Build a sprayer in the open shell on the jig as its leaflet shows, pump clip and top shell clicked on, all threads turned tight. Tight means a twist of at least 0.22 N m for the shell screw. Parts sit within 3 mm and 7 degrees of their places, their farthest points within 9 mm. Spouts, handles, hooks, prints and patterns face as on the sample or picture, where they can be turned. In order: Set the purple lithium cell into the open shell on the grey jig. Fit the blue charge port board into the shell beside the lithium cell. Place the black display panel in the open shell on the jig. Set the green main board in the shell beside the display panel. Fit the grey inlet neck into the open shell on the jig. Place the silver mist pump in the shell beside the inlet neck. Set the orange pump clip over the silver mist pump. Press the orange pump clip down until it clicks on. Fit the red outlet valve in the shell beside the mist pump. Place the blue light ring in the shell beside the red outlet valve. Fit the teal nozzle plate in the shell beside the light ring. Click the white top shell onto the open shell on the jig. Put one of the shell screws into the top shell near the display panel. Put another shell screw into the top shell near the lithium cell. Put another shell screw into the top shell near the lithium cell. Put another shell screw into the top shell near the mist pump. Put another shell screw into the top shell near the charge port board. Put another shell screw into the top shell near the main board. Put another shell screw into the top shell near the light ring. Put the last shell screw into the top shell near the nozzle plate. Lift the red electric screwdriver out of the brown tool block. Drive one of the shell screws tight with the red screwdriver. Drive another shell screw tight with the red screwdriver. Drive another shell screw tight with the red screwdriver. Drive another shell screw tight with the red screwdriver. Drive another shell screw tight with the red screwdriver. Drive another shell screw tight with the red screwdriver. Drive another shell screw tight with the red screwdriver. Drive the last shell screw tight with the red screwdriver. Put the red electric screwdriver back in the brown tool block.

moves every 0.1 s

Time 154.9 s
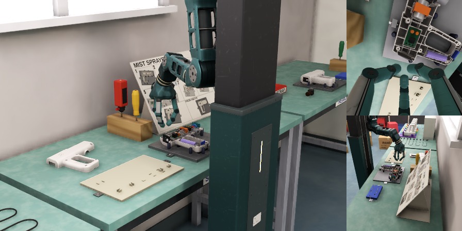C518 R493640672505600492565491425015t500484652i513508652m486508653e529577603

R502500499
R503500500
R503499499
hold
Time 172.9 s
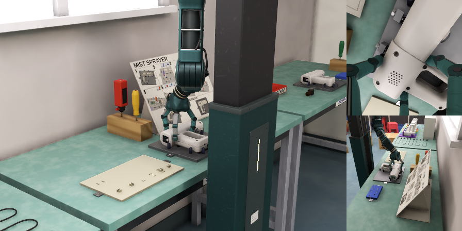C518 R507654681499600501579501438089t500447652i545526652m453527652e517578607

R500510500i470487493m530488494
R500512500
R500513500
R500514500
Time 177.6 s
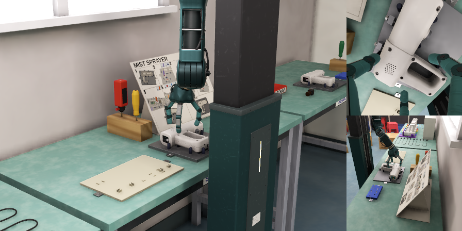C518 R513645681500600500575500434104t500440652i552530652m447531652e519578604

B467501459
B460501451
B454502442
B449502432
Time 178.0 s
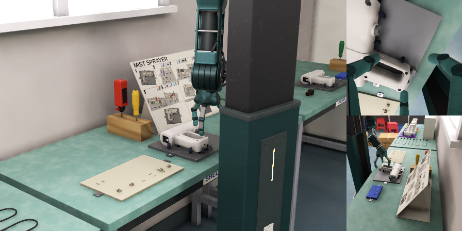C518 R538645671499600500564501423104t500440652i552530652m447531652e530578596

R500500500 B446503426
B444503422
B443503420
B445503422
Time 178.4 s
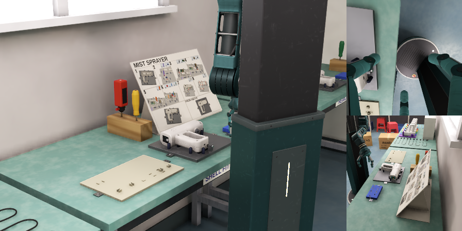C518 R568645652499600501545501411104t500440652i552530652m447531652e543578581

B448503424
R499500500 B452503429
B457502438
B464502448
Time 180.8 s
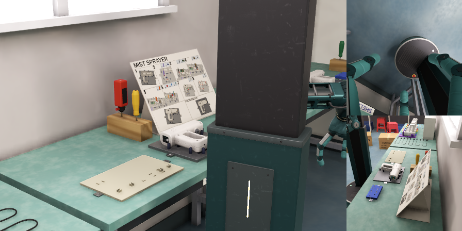C518 R636645591500600501454501411104t500440652i552530652m447531652e562578568

B500500465
R500500501 B500500477
hold
B505500502
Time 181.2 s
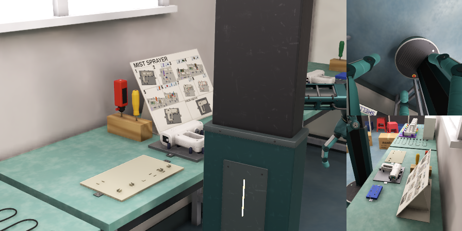C518 R638645587500600501449501414104t500440652i552530652m447531652e564578568

B513501513
B524501522
R501501503 B534501529
B543502535
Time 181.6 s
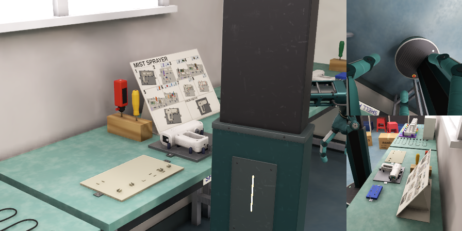C518 R640645601500600501455501411104t500440652i552530652m447531652e567578575

B551502544
B559503551
R499500501 B565503556
B568504562
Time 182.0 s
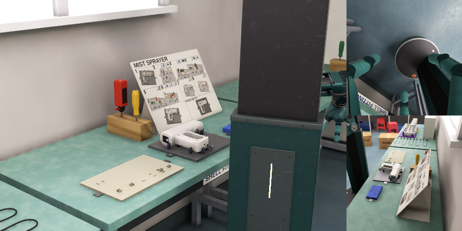C518 R643645633500600501469501405104t500440652i552530652m447531652e573578595

B571504564
B572505566
R499500501500499500500 B572505565
B570504564
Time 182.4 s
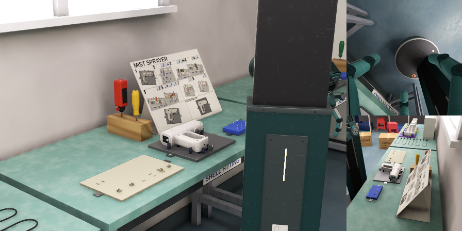C518 R638645673500600501488501401104t500440652i552530652m447531652e578578621

B567504558
B562504555
B556503551
B548502542
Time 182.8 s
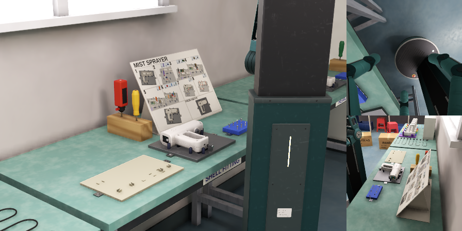C518 R630645704500600500504500400104t500440652i552530652m447531652e578578645

R500499498 B539502534
B530501527
B520501516
R501499498500501500500 B509501506
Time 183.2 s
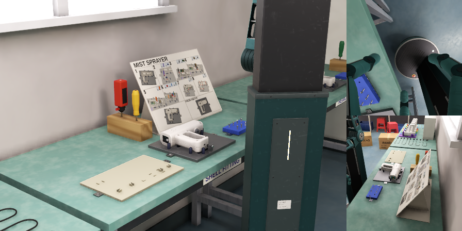C518 R624645718500600500511500401104t500440652i552530652m447531652e576578657

hold
hold
hold
hold
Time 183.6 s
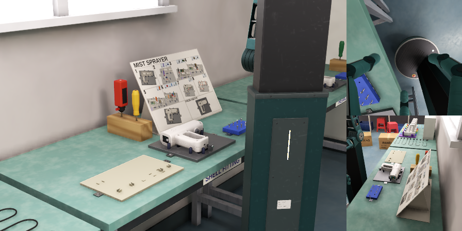C518 R625645717500600501510501400104t500440652i552530652m447531652e576578657

hold
hold
hold
hold
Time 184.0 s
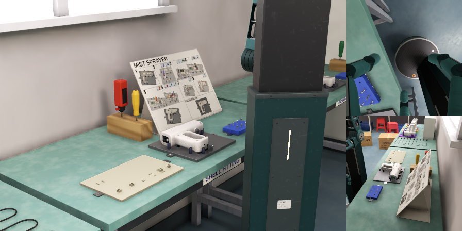C518 R624645717500600500510500401104t500440652i552530652m447531652e576578657

R490500500500494500500t500503500i497499500m502499500
R478501502500486500500t500508500i493496500m507496500
R463503504500474500500t500512500i488493500m511494500
R454503505500462500500i489494500m511494500
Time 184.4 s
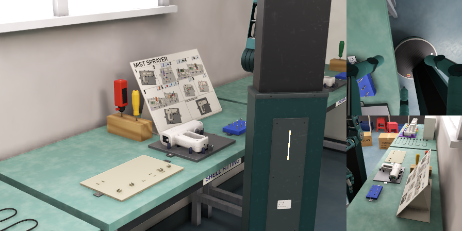C518 R614646718500600500535500406085t500449652i543525652m455526652e576577654

R451503505500454500500t500506500i489494500m511494500
R453503505500451500500t500509500i490494500m510494500
R455503505500449501500t500511500i490494500m510494500
R455503505500449501500t500511500i490494500m510494500
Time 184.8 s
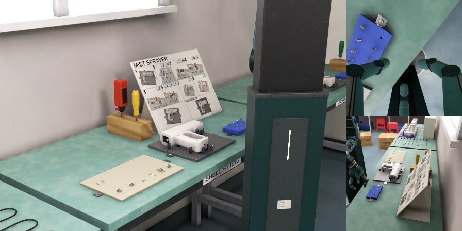C518 R595647719501600500587499451059t500461652i531518652m467519652e581578652

R454502505500449501500t500511500i490494500m510494500
R453503505500450501500t500511500i490494500m510494500
R452503505500453501500t500511500i490494500m510494500
R454503505499459501500t500511500i490494500m510494500
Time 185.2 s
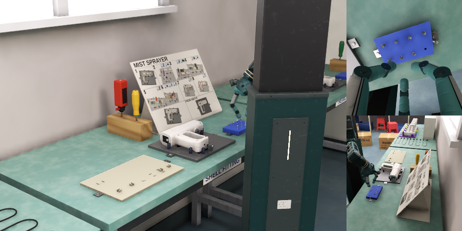C518 R575648721501600500599499516031t500475652i519511652m479512652e589579657

R463502504499471501500t500511500i495497500m509495500
R473501503500482501500t500504500i496498500m505497500
R485501502500492501500t500504500i497498500m503498500
R494500501500497501500t500502499i496498498m504498498
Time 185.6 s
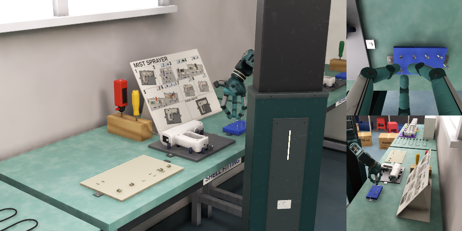C518 R566649722501600500592499539016t500483652i514508652m486508653e591580664

Rt500509496i489493494m512493494
Rt500501500i499499500m502499500
R500501500t500506498i492496496m508495496
R495505502t500497502i505503503m495503503
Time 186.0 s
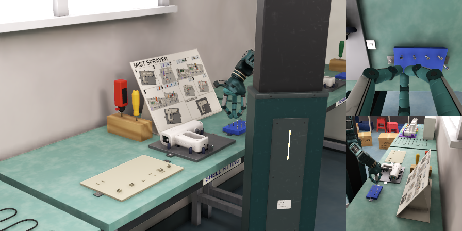C518 R566649722500600500592500539002t500489650i508504649m493504650e591580664

R489510504t500498502
R489517503i505503503
R493521502
R497519501
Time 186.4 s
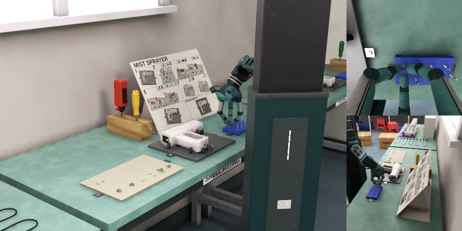C518 R562656723500600500592500539012t500485652i513507652m488507652e590580667

R499514501
R500507500
hold
hold
hold
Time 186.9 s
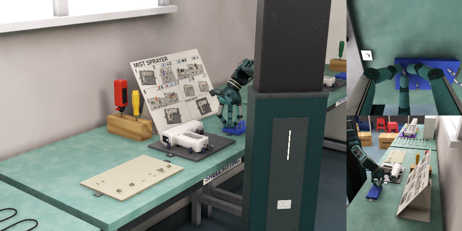C518 R562659723500600500592500539012t500485652i513507652m488507652e590580668

Rt500505500i496498500m504497500
hold
Rt500505500i496497500m505497500
Rt500505500i495497500m505497500
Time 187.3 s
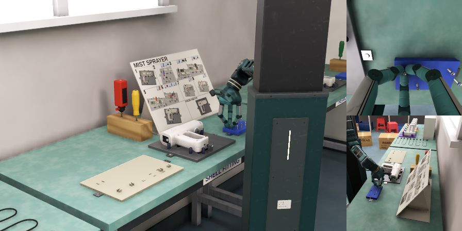C518 R562659723500600500592500539004t500490653i510506653m491505653e590580668

Rt500502499i498499499m502499499
Rt500505497i493496496m507496496
Rt500506497i492495495m508495495
Ri493496496
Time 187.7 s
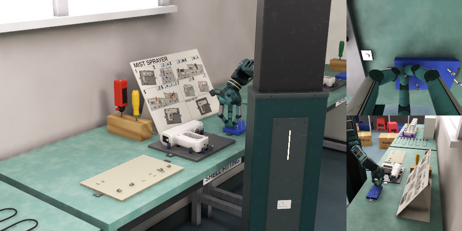C518 R562659723500600500592500539000t500493652i508504652m494504652e590580668

hold
hold
R500497500
R500493500
R500487500
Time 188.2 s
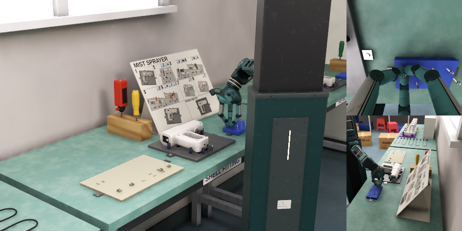C518 R562657723500600500592500539000t500493652i508504652m494504652e590580668

R500481500
R500482500
R500490500
hold
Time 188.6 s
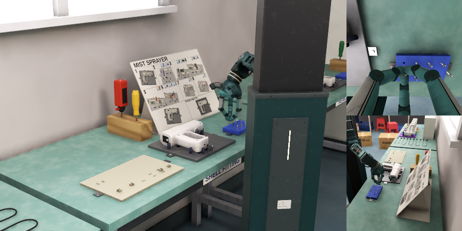C518 R562651723500600500592500539000t500493652i508504652m494504652e591580666

hold
hold
hold
R496492498
R491485494
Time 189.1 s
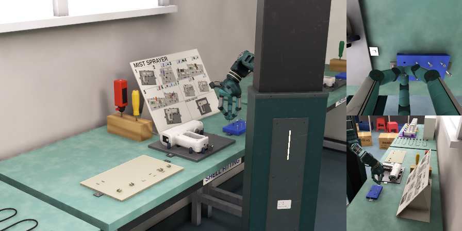C518 R561649722500600500592500539000t500493652i508504652m494504652e591580666

R479483486
R466485479
R457487473500499500500
R454489471
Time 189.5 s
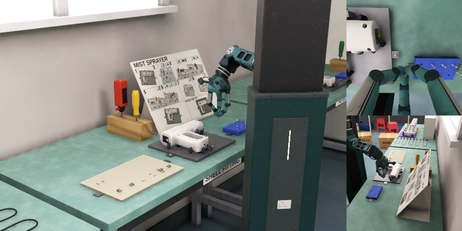C518 R547643713501600501592499539000t500493652i508504652m494504652e593579662

R453490470499499501500
R453490471499499501500
R456490474
R461491476
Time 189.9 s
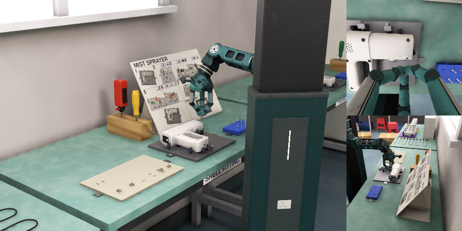C518 R529639701501600500591499540000t500493652i508504652m494504652e595580664

R470493482
R479495487
R489497493
hold
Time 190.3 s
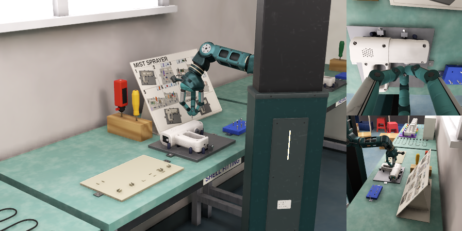C518 R522637696501600500592500540000t500493652i508504652m494504652e593580667

R500500500500499501500
hold
hold
R493494497
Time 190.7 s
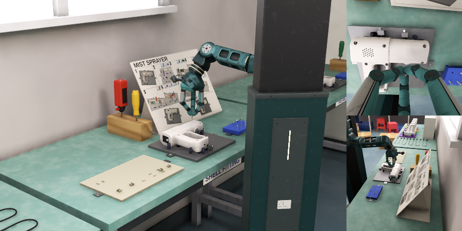C518 R522637696500600500591500541000t500493652i508504652m494504652e593580667

R485490491
R470494482
R458502474500499500500
R449508470500498500500
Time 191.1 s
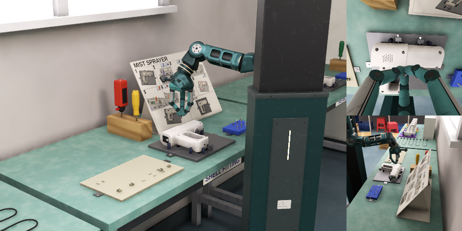C518 R508636688500600500591500542000t500493652i508504652m494504652e587580670

R450511470500498500500
R463517477
R478520486
R491518494
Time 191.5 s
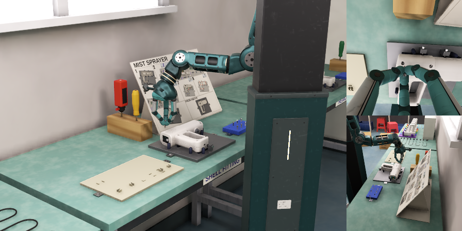C518 R495643679501600500590499543000t500493652i508504652m494504652e575578672

R498512498
R500507500
R500505501
R500504501
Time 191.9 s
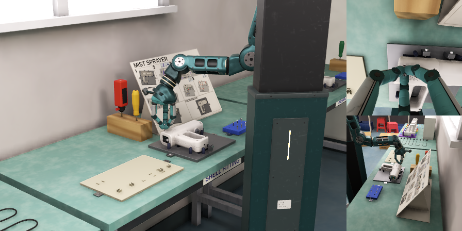C518 R495646679500600500590500543000t500493652i508504652m494504652e574578672

R500505500
hold
hold
hold
Rt500503498i497498498m503498498
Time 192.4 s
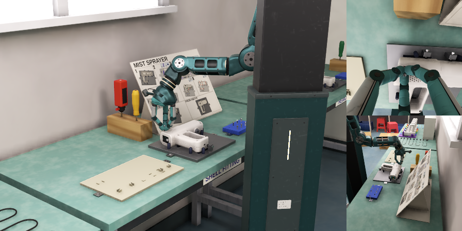C518 R495647679500600500590500543000t500493652i508504652m494504652e574578672

Rt500499500i499500500m501500500
Ri501500500m499500500
Rt500498500i501501500m499501500
Rt500498500i502501500m498501500
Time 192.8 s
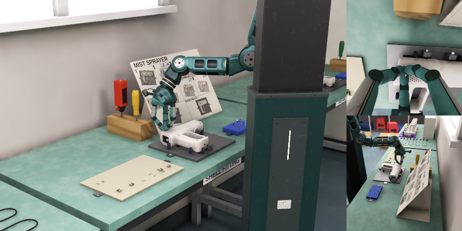C518 R495647679500600500590500543002t500491652i509505653m492504653e574578672

Rt500497500i503501500m497501500
Rt500495500i504502500m495503500
hold
hold
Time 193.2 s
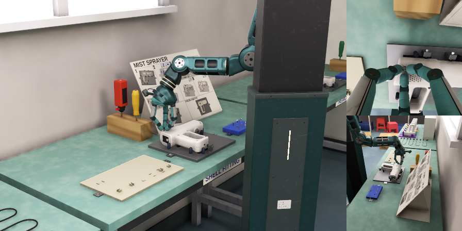C518 R495647679500600500590500543011t500486652i512507652m488507653e574578672

hold
R500497500
R501492500
R506486503500499500500
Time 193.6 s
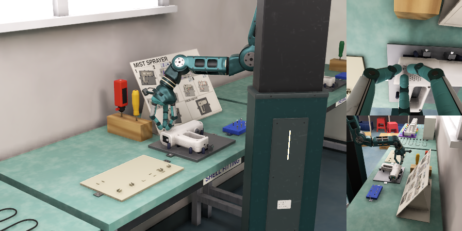C518 R495646679500600500590500543013t500485652i513508653m487508653e574578672

R515480507
R529481514
R545488521
R556495526500499500500
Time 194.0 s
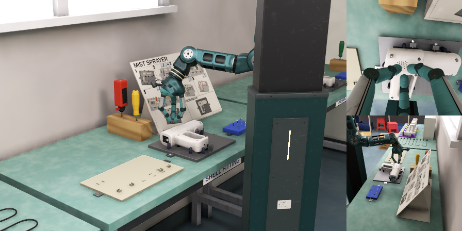C518 R505639685500600500590500544013t500485652i513508653m487508653e584580671

R559499527
R558500527500498499500
R558501527
R558501528
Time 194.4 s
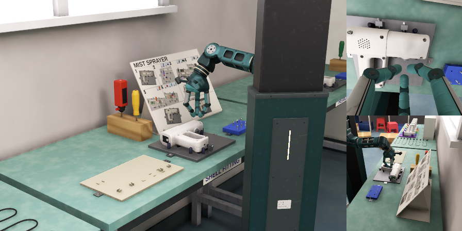C518 R529638696499600500589501546013t500485652i513508653m487508653e597579663

R558501528500499499500
R558502528500498499500
R558505528
R556512527501499499500
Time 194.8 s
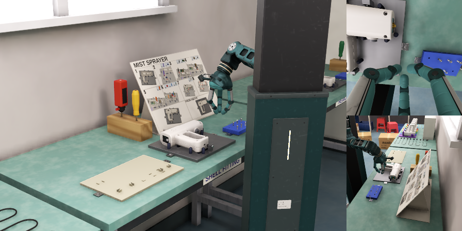C518 R553639708499600499588501547013t500485652i513508653m487508653e595579656

R553521526501499499500
R541532520500498498500
R524540512
R510538505
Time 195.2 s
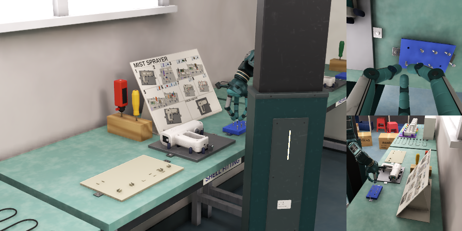C518 R569651716499600499587501549013t500485652i513508653m487508653e591579661

R503528502
R501516500
hold
R500501500
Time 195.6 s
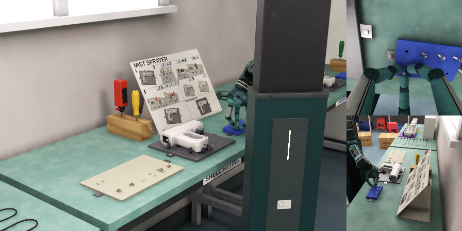C518 R570659716500600500587500549013t500485652i513508653m487508653e590580663

hold
hold
Rt500505500i495497500m505497500
hold
Rt500505500i495497500m505497500
